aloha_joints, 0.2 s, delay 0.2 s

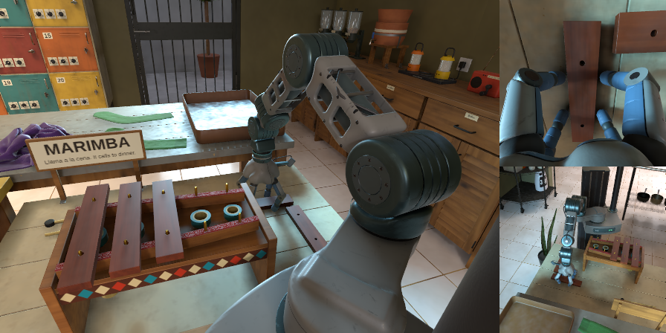R joints 77 -61 57 87 0 37 -127, 518 -285 738, 0 0 -100, -35 94 0, 82, tips 0 -51 158, 51 0 157, 0 51 157, -51 0 157. Torso joints 581. Base. Camera -37 239 1302, 66 -57 -49, -64 -77 2
[1.342, -1.060, 0.987, 1.516, 0.004, 0.640, -2.214, 0.51, 0.000, -0.051, 0.158, 0.051, 0.000, 0.157, 0.000, 0.051, 0.157, -0.051, 0.000, 0.157, 0.581, 0.000, 0.000, 0.000]

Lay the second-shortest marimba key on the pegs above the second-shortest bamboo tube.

[1.340, -1.058, 0.989, 1.514, 0.004, 0.640, -2.214, 0.33, 0.000, -0.038, 0.156, 0.037, 0.000, 0.156, 0.000, 0.036, 0.155, -0.037, 0.000, 0.155, 0.581, 0.000, 0.000, 0.000]
